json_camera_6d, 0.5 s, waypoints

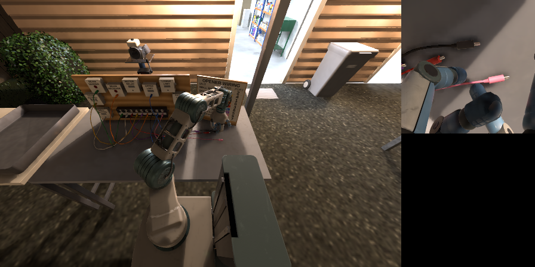R 107 -27 913, -7 70 71, 41 67 -61, 13, tips 0 -16 158, 109 0 149, 0 16 158, 24 0 99. Base. Head -90 48. Camera 727, 0 -67 -74
{"arm": {"position": [0.107, -0.027, 0.913], "rotation": [0.907, -0.250, 0.338, 0.414, 0.672, -0.614], "gripper": 0.013, "thumb": [0.000, -0.016, 0.158], "index": [0.109, 0.000, 0.149], "middle": [0.000, 0.016, 0.158], "ring": [0.024, 0.000, 0.099]}, "base": [0.000, 0.000, 0.000], "head": [-1.570, 0.838]}

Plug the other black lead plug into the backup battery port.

{"arm": {"position": [0.092, -0.043, 0.927], "rotation": [0.993, 0.115, -0.022, -0.100, 0.738, -0.668], "gripper": 0.013, "thumb": [0.000, -0.016, 0.158], "index": [0.108, 0.000, 0.149], "middle": [0.000, 0.016, 0.158], "ring": [0.023, 0.000, 0.099]}, "base": [0.000, 0.000, 0.000], "head": [-1.569, 0.838]}
